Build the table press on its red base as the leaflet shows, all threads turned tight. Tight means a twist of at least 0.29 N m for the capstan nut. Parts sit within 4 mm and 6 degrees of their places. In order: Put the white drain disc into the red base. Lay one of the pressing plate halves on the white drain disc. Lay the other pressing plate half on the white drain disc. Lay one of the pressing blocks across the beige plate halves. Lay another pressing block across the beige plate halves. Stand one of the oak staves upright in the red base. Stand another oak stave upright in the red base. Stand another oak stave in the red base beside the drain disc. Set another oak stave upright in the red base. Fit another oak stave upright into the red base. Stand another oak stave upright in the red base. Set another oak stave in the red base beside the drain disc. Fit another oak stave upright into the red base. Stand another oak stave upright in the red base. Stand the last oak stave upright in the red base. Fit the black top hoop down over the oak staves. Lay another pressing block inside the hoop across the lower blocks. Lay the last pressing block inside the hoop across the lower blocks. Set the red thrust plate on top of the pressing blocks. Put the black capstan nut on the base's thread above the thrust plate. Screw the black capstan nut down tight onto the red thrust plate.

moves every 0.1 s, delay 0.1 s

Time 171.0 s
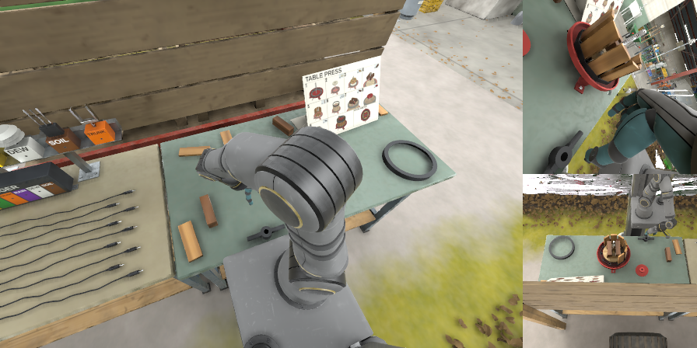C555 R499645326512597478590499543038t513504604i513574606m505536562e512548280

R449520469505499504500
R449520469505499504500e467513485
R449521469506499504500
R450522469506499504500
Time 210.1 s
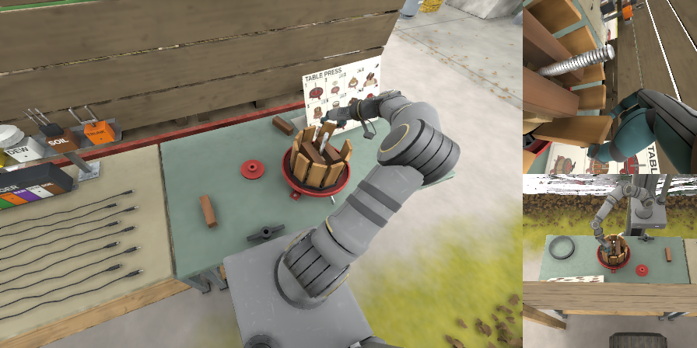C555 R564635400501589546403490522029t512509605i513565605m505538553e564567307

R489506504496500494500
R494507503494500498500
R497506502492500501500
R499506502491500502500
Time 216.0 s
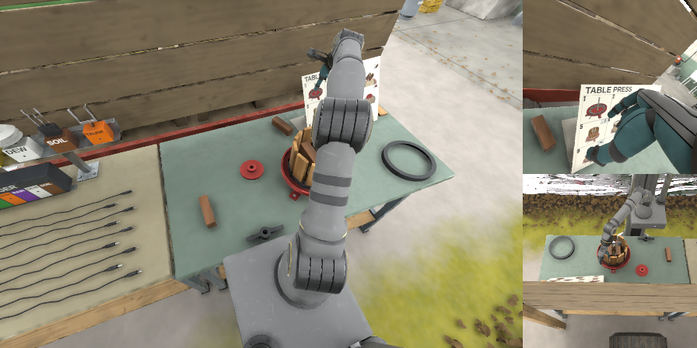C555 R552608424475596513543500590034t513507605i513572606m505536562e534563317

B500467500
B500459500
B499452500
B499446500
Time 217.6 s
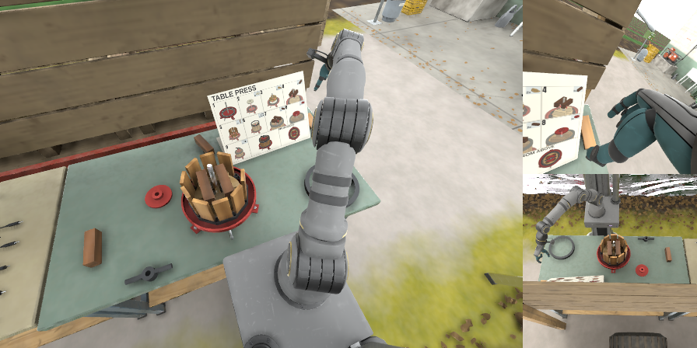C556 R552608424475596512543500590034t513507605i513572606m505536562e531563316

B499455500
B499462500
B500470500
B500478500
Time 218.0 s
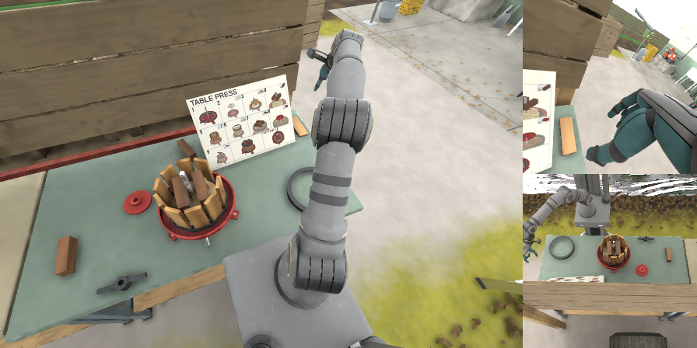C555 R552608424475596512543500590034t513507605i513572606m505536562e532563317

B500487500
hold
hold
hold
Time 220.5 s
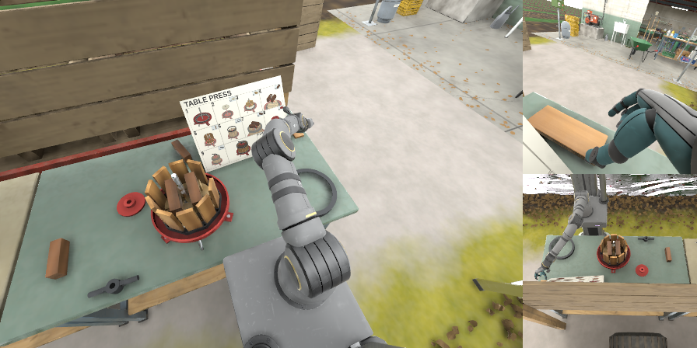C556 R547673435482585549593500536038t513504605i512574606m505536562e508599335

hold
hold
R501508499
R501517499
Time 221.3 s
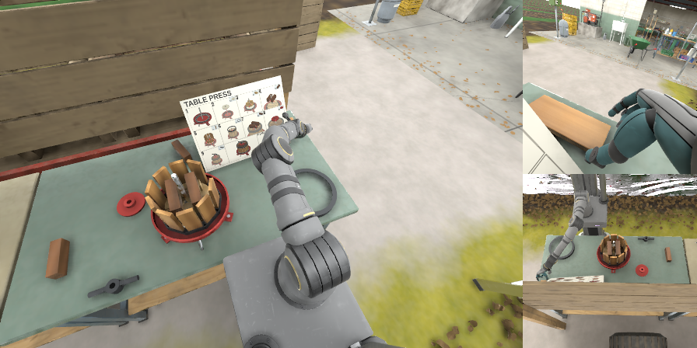C556 R547681435482585549594500535038t513504605i512574606m505536562e508605336

R500508500500500501500
hold
hold
hold
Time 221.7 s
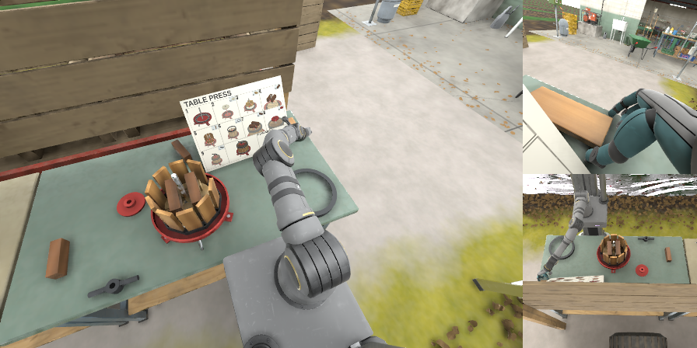C556 R547685435481585549594500535038t513504605i512574606m505536562e509608336

Rt500503500i500498500
Rt500505500i500496500
hold
Rt500504500i500496500
Rt500503500i500496500
Rt500503500i500496500
Rt500504500i500496500
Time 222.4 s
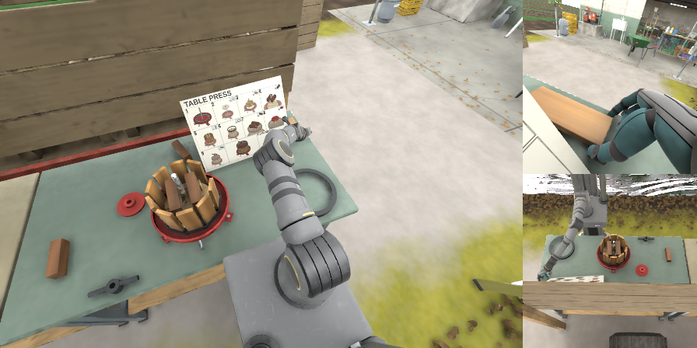C556 R547685435481585549594501535030t512510605i513569606m505536562e509608336

Rt500501500i500498500
Rt501505500i501494500m500500498
Rt501506499i501493499m500500497
R501498500t501507499
R501487500498500499500t500508499i500493499m500500497
R501472499496500498500m500500497
R500455499493500497500
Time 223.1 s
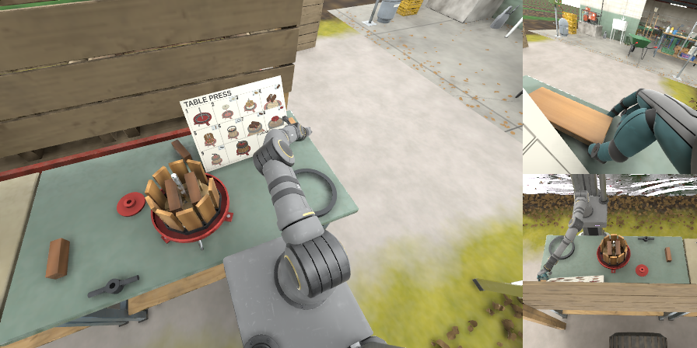C556 R547684435482586548594501535028t513511604i513567605m505536559e509607336

R501443498490500496500m500500497
R501436498487500496500
R501436498487500496500
R501444498489500496500
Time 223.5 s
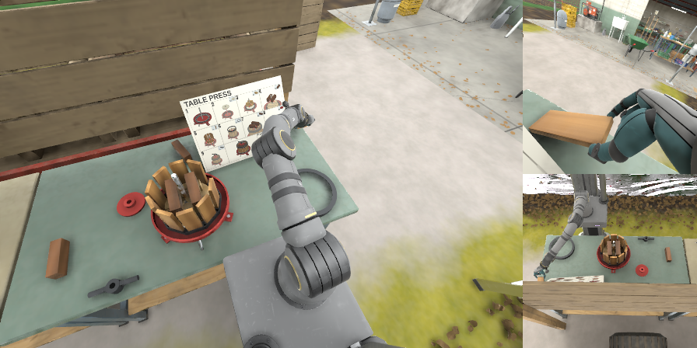C556 R547665434486591538594500535028t512511604i512567605m506536556e509596334

R501456499491500497500m500501499
R501473499
R500488500497500499500
R500497500
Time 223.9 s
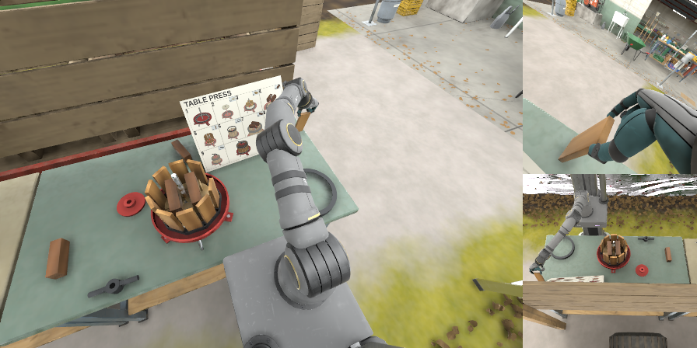C556 R548648433489596527594501535028t512511604i512567605m505537555e512590334

hold
hold
hold
hold
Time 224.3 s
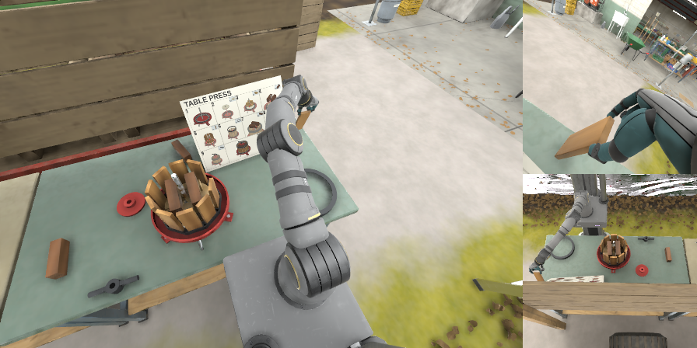C556 R548647433490596526594500535029t512511604i512567605m505537554e512591334

R501501500
hold
hold
R500499499
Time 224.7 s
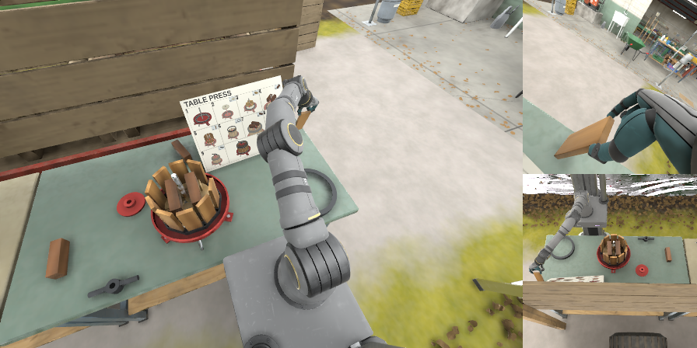C556 R548648433490596526594500535029t512511604i512567605m505537554e512591334

hold
hold
R503489492499494500500t501509499i501491499
R506478482498488500500t501511499i501489499m500500499
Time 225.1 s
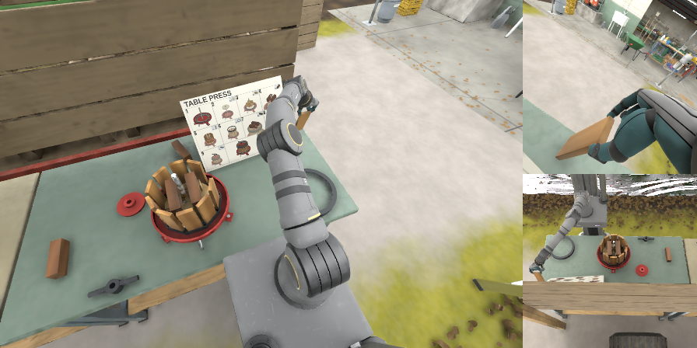C556 R548648433490596526594500535029t512511604i512567605m505537554e512590334

R505469471498483499500t501512499
R500467464497480499500i501488499
R493469460496479498500
R487472458496478498500m500501499
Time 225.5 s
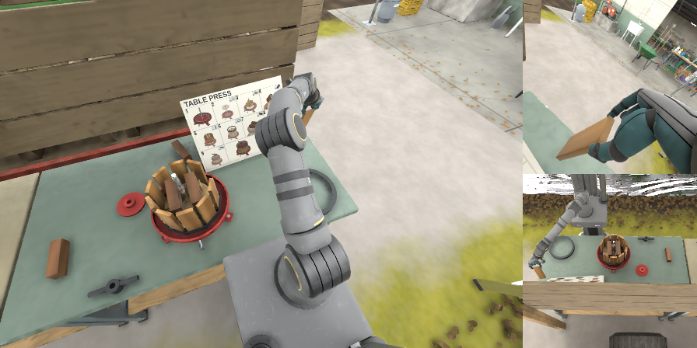C556 R549639424486597522586500551028t513511604i512567605m506537554e511575326

R481477457496478498500
R477481457496478498500
R473484458496478498500
R469486459496478498500
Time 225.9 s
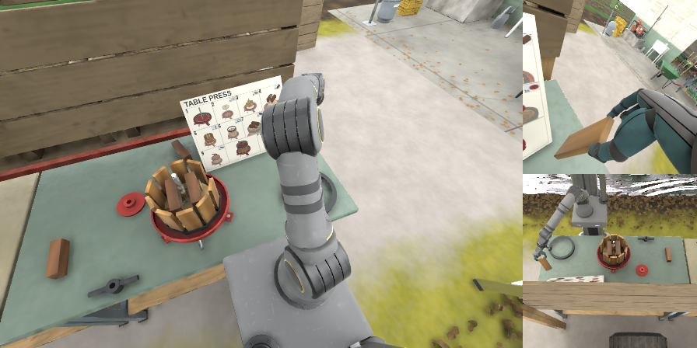C555 R543630408484598514568501573028t512511604i512567605m505538553e514558310

R467489460496478498500
R466491461497479497500
R464493462497479497500
R462494463497479497500
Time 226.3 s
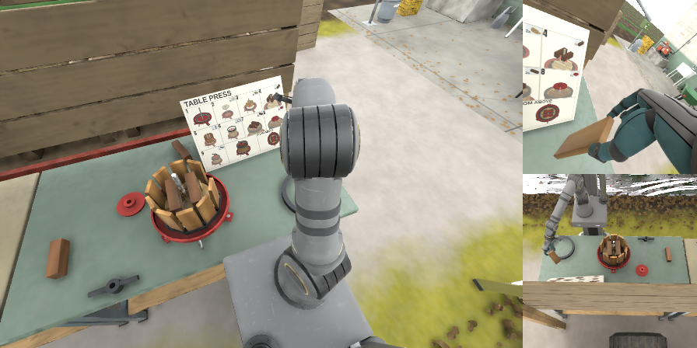C555 R531625393485599506546502589028t512511604i512567605m505538553e520549294

R461495464497478497500
R460496465498478497500
R459497466498478496500
R458498467499479496500
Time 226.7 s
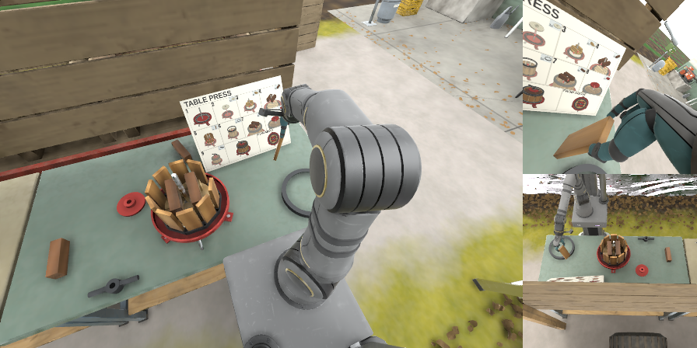C555 R517624379489599500520503598028t513511604i512567605m505538553e528546282

R457499468499479496500
R456500469499479497500
R455501471499478497500
R454501473499478497500
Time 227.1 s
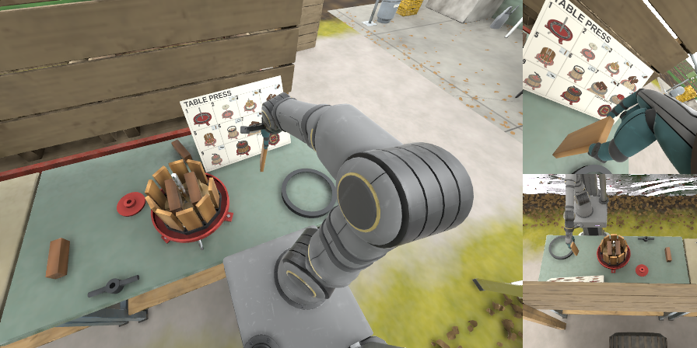C555 R502623367495600497493503600028t513511604i512567605m505538553e534546275

R452502475499478496500
R451502478500478496500
R449503482501478496500
R449503486501478497500
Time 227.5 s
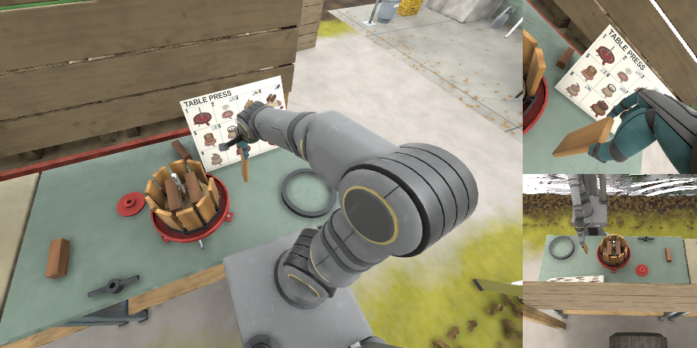C555 R484624357501600496465505594028t513511604i512567605m505538553e534546275

R449503493501479497500
R451504500501480497500
R458507501501485497500
R466511499501490498500
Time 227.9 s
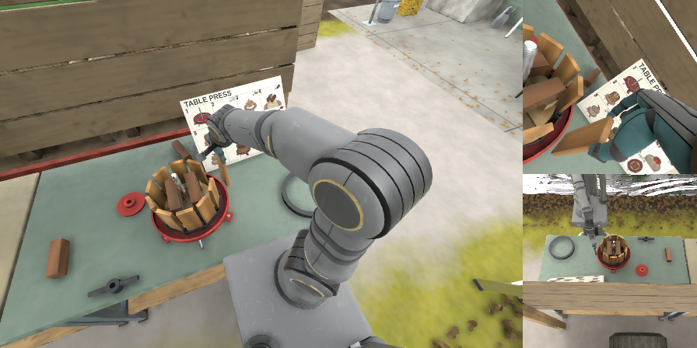C555 R466625354507600498442505581028t513511604i512567605m505538553e526546279

R477512496500495498500
R485511494500497499500
R493507496
hold
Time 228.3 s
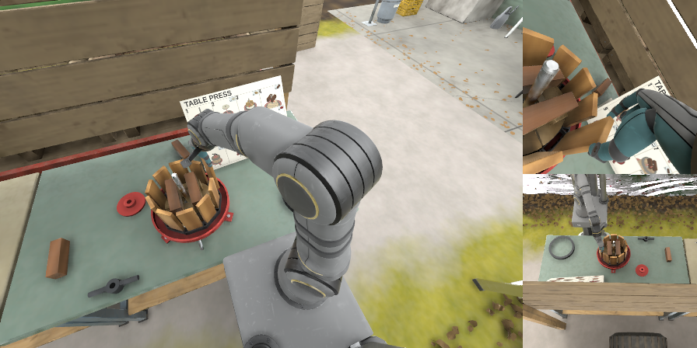C555 R456629352510599500434507575028t513511604i512567605m505538553e518547282

hold
hold
hold
hold
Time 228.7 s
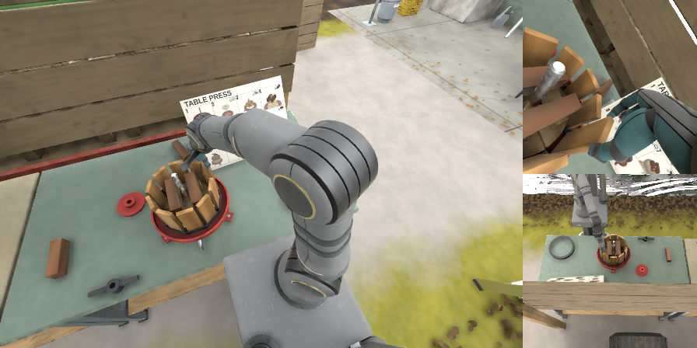C555 R455630352510599500434507575028t513511604i512567605m505538553e517547282

R501499501
hold
R501499501
R501499501
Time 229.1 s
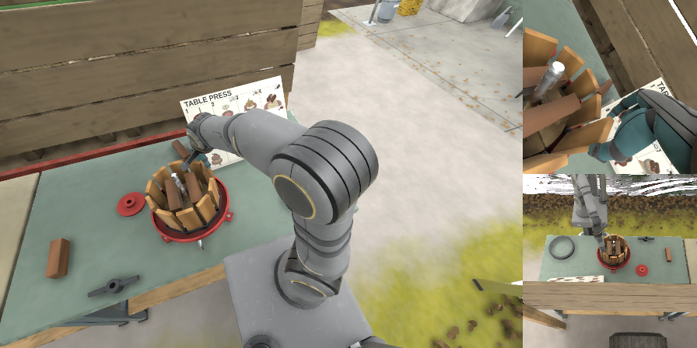C555 R455630352510599500434507575028t513511604i512567605m505538553e517547282

hold
hold
R499504500500502500500
R497509499500503501500
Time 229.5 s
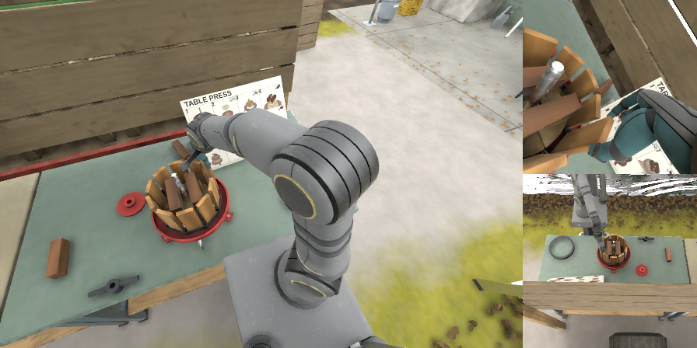C555 R455630352510599500434507575028t513511604i512567605m505538553e517547282

R497510499
R498509499500501500500t500512499
R500506500503500496500
R499503500506500493500
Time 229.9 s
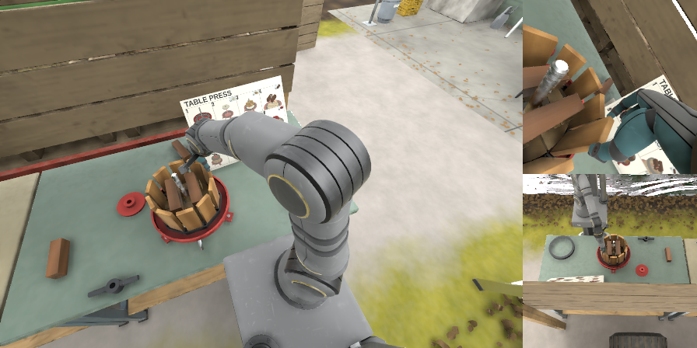C555 R454633351510600500436506577028t513511604i512567605m505538553e516547283

R498501502508500491500
R497500502509499492500e489502494
R501501501508500496500
R503503497507499501500
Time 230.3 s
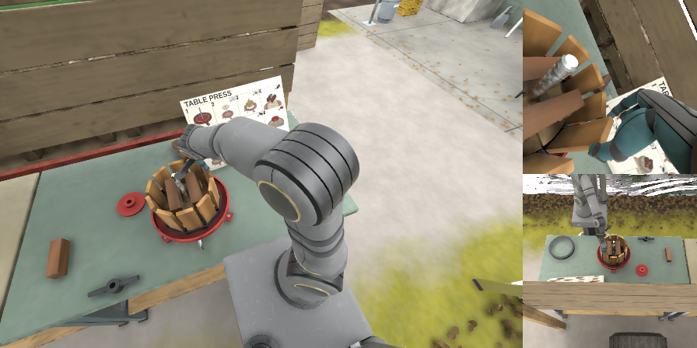C555 R454634352519598508437506577028t512511605i512567605m505538553e513548282

R506505495504500504500
R505507495501499505500
R504507497498500506500
R503507500495500507500
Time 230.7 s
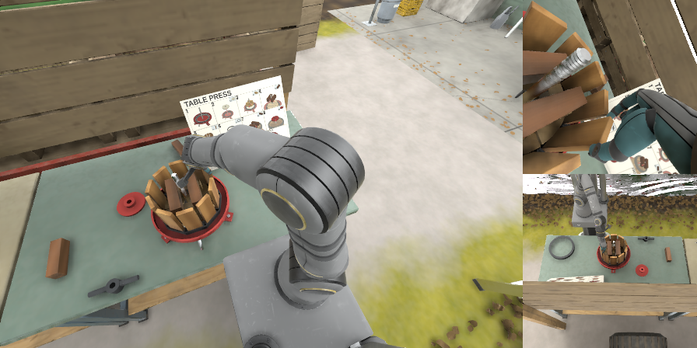C555 R455636350516598514436500577028t512511605i513567606m505538553e514547280

R503506502494500507500
R502505503494500507500
hold
hold
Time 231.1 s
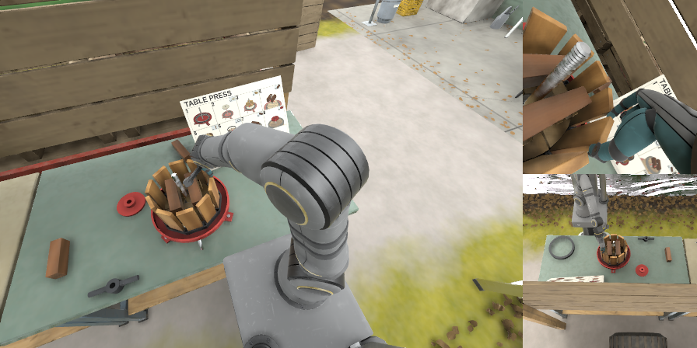C555 R456639350508599508436499577029t512511605i512567605m505538553e515547281

hold
R500500500500500501500
hold
hold
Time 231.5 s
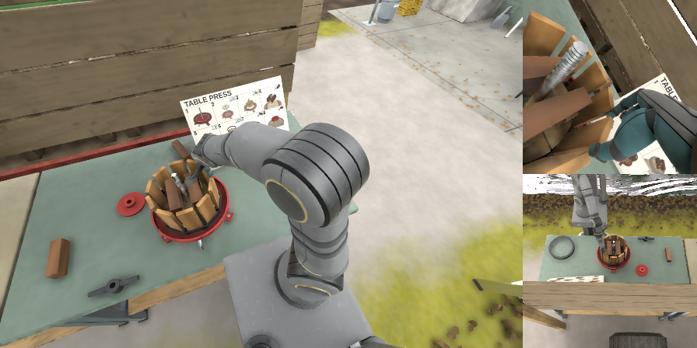C555 R456639350506600506436499577029t512511605i512567605m505538553e515547282

Rt500509499i501491499
Rt500503500i500497500
Rt500499500i500501500
Rt500499500i500501500
Rt500498500i500502500
Rt500498500i500502500
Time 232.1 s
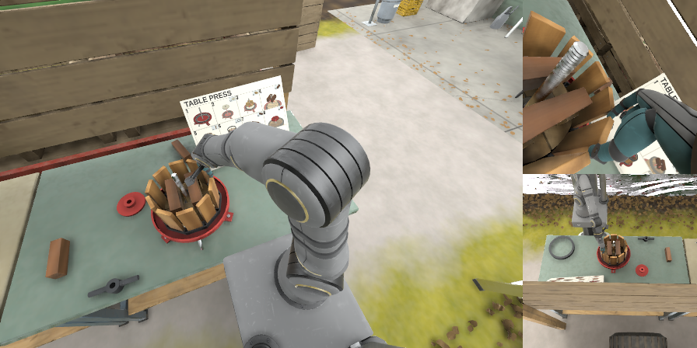C555 R455639350506600506436499577031t512509605i512568606m505538553e515547282

Rt500497500i500504500
hold
R501498501i500502500
R501490501
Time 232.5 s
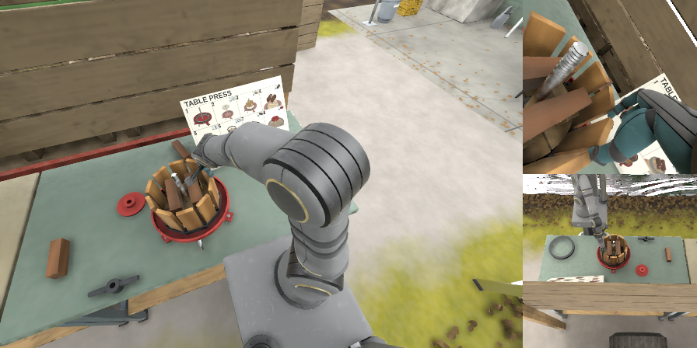C555 R455639350506600506436499577035t512507605i512571606m505538553e515547282

R502480500500499500500
R506468495499495501500
R512460489499490502500m500499501
R521457480498485503500t500501500m500499504
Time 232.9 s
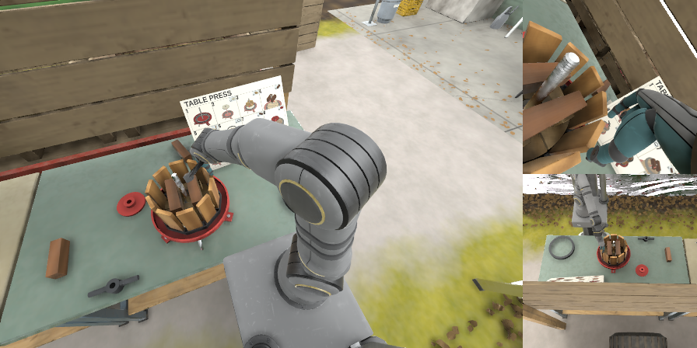C555 R456633349505600506435499576036t512506605i512572606m505538553e520546280

R526460474498482504500m500500505
R527468473497483503500i501500500m500500505
R523477478497486503500m500500505
R514487487498491501500t501500500m500499504
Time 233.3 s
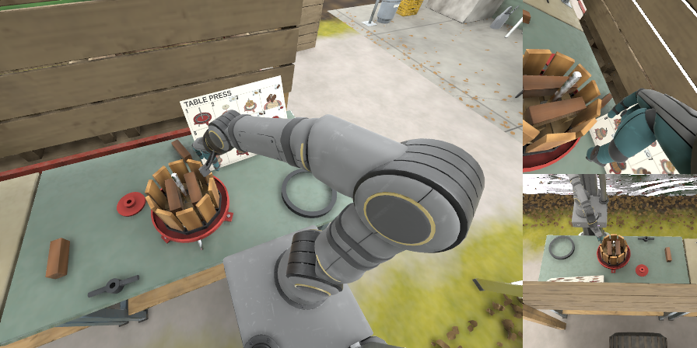C555 R464618341500600505421497561035t512507605i512572606m505538557e541547275

Rm500499503
R501499499
Rm500500501
hold
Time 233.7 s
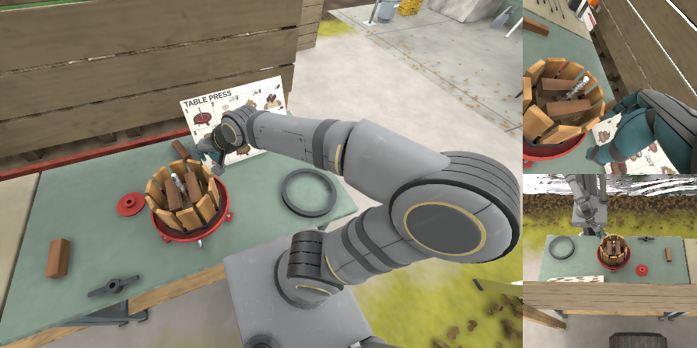C555 R468615337499600503416497555034t513507605i513572606m505536562e548548274

hold
hold
hold
hold
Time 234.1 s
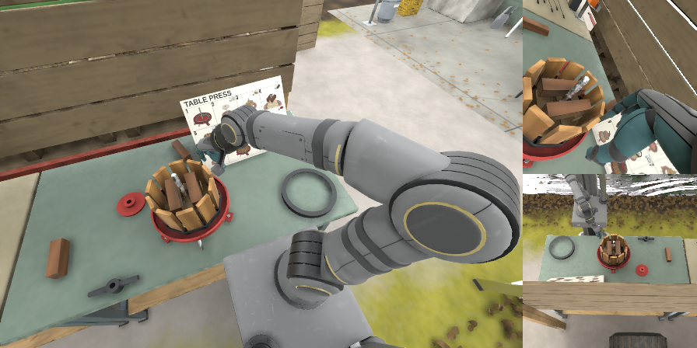C555 R468615337499600503416497555035t513507605i513572606m505537562e548548274

hold
hold
hold
Rt500497500i501504500m499500506
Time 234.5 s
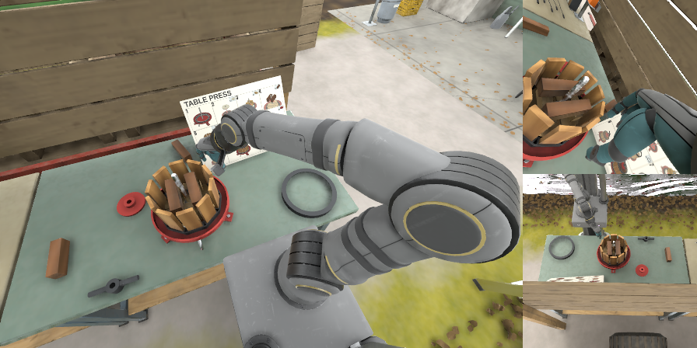C555 R468615337499600503416497555035t513507605i513572606m505537562e548548274

Rt500492500i503510500m499505522
Rt500486499i505512500m499525538
Rt500485498i505511499m501547536
Ri502507499m503543523
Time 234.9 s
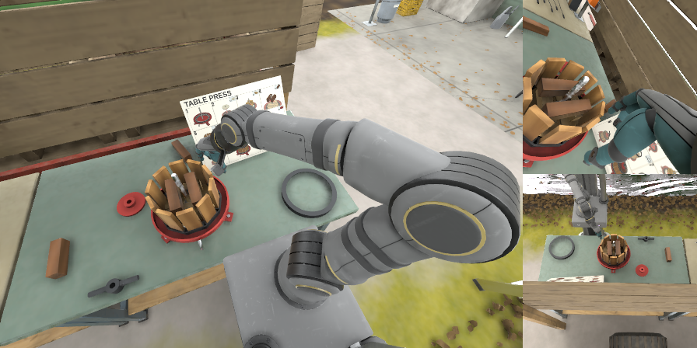C555 R468615337499600503416497555048t513500605i517582606m504540583e548548274

Ri502505499m500532506
Rt500498500m500515500
Rm499508499
hold
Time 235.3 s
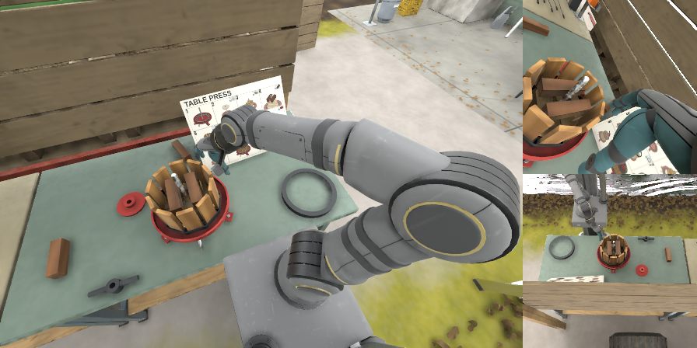C555 R468615337499600503416497555080t513489603i520589604m506586606e548548274

R503499503500502500500t500509501i500496501m500497499e503501502
R510497510500507500500t500512501i500491501m500490500
R519495517499513500500t500513501i500488501m500488500
R526492523499519500500t500512500i500488500m500488500
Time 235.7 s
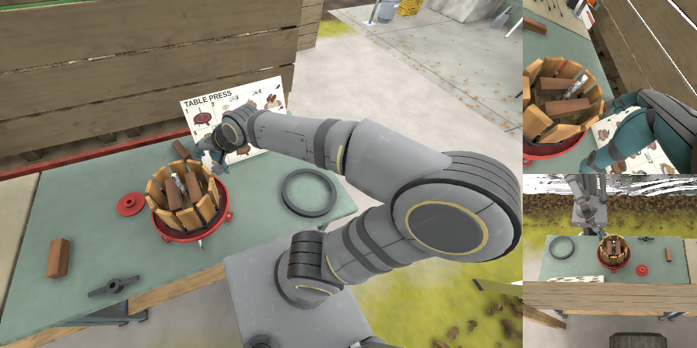C555 R469615339499600503418497558076t513496604i520585605m505585605e549549274

R530491526500522500500t500512500i500489500m500488500
R531490528500523500500t500512500i500489500m500488500
R532490529500523500500t500506500i500490500m500489500
R532490529499523500500t500505500i500495500m500495500
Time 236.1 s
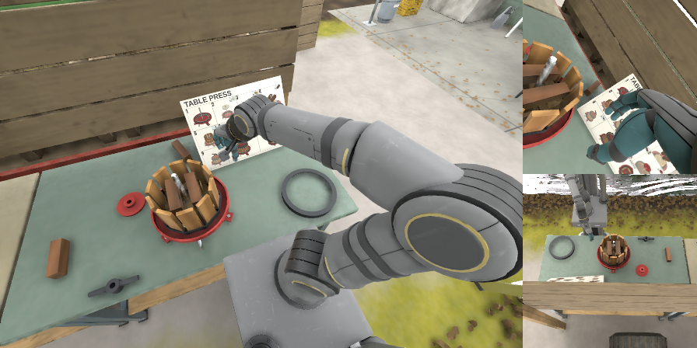C555 R479612347499600503436497576047t513510605i520570606m505570605e548548270

R532490529500523499500t500499500i500500499m500499500
R532490528500523499500t500505500i500499500m500498500
R530490527500522499500t500502500i500498500m500498500
R525492523500518500500
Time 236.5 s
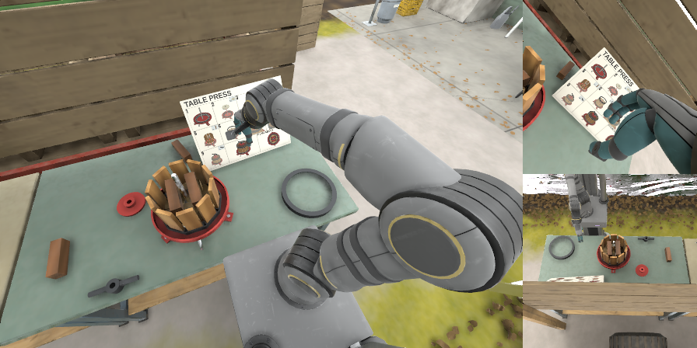C555 R491608358500600502460498592039t513514605i520566605m505565605e544547268

R519494518500514500500
R511497510
hold
hold
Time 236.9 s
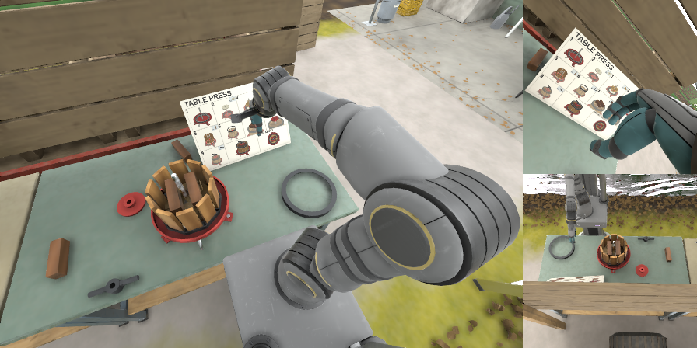C555 R498605364500600502479498598035t513516605i520564605m505563605e540547269

hold
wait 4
R499500501
hold
hold
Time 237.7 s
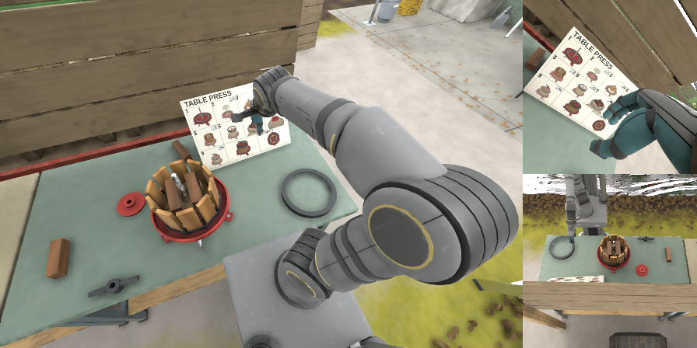C555 R498605365501600502479498598035t513516605i520563605m505563605e540546269

hold
hold
B499505500
B497516500
B494530500
